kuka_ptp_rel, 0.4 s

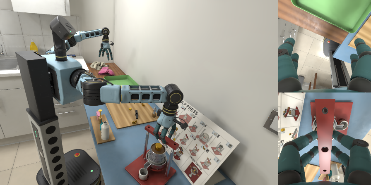R joints 62 125 -67 78 -75 92 -40, 162 -706 1020, 0 0 -100, -100 5 0, 22, tips 18 -18 131, 19 20 131, -19 20 131, -19 -19 131. L joints 120 32 -101 69 -68 104 -53, 536 198 1132, 0 0 -100, 0 -100 0, 112, tips 19 66 131, 19 -66 131, -19 -66 131, -19 66 131. Torso joints 660. Base. Camera -354 -947 1508, 70 56 -45, 66 -75 10

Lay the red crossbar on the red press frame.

R: PTP_REL {A1 0.37, A2 -0.01, A3 -1.74, A4 0.73, A5 0.09, A6 -1.57, A7 0.25}
R: GRIP(6.9)
